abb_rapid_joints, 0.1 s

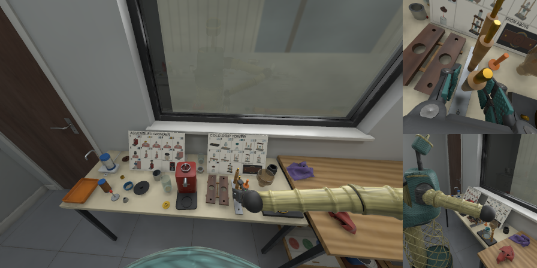R joints 85 41 58 130 22 65 97, 607 -65 80, 59 17 -79, 27 -96 0, 48. Torso joints 737. Base. Camera 133 24 840, 76 23 -60, 29 -96 0
MoveAbsJ [85.4,40.7,57.9,129.5,21.9,65.2,97.5], vmax, fine, tool0;
g_MoveTo 47.8;
Set_torso [737.2];
Set_base [0.0,0.0,0.0];

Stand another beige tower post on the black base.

MoveAbsJ [85.4,40.7,57.9,129.5,21.9,65.1,97.5], vmax, fine, tool0;
g_MoveTo 10.8;
